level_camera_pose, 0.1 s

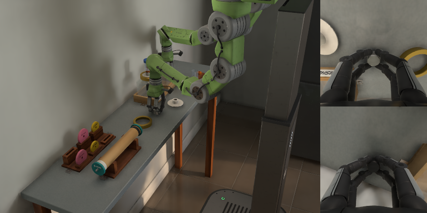R 30 935 2034, 7 99 8, -3 8 -100, 4, tips 19 -10 145, 18 10 145, -18 10 145, -18 -10 145. L -40 935 1597, 0 100 0, -45 0 -89, 4, tips 19 10 145, 18 -10 145, -18 -10 145, -18 10 145. Base. Camera 955, -1 50 87, 100 2 0
R508734758507599508497508400004t500500500i500500500m500500500r500500500 L490734649500600500455500411004t500500500i500500500m500500500r500500500 B500500500

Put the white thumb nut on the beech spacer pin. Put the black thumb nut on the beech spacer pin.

R508730758507599508497508400000t499507497i500487494m500488495r500513494 L490731649500600500455500411000t500495498i500508497m500508497r500492497
